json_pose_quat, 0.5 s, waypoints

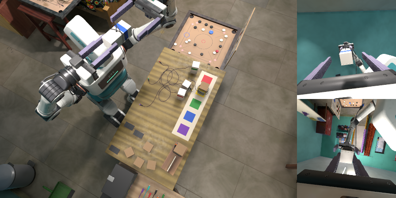R 301 -6 802, 0 99 -13, -100 0 0, 48. L 300 90 791, 0 -99 11, -100 0 0, 127. Base. Camera 719 -214 1416, -26 20 -95, 77 64 -7
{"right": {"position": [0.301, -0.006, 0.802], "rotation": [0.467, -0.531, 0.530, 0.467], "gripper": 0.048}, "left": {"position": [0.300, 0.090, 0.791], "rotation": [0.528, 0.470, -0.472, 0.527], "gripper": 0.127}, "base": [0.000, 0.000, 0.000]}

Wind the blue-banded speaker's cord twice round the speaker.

{"right": {"position": [0.301, -0.006, 0.803], "rotation": [0.469, -0.529, 0.529, 0.469], "gripper": 0.038}, "left": {"position": [0.300, 0.063, 0.789], "rotation": [0.572, 0.418, -0.417, 0.569]}}
